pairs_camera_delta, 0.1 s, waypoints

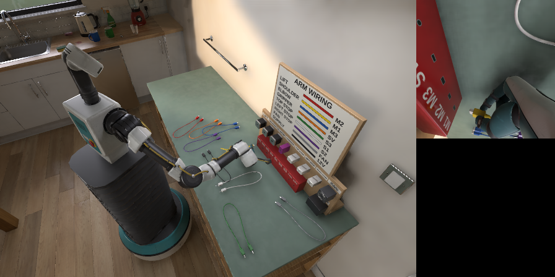R 251 53 1310, 21 -65 73, -7 74 67, 2, tips 16 33 124, 16 56 126, 6 45 62, -11 43 56, -22 42 51. Base. Camera 1039, -6 -69 -72

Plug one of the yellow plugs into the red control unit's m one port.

position x=+0 y=+0 z=+0 rotation rx=-0.2 ry=+0.2 rz=+0.1 grip=-2 thumb thumb_x=+2 thumb_y=+15 thumb_z=-5 index index_x=+2 index_y=-15 index_z=-6 middle middle_x=+0 middle_y=+0 middle_z=+1 ring ring_x=+0 ring_y=+0 ring_z=+0 little little_x=+1 little_y=-1 little_z=+1 | base forward=+0 left=+0 turn_left=+0.0
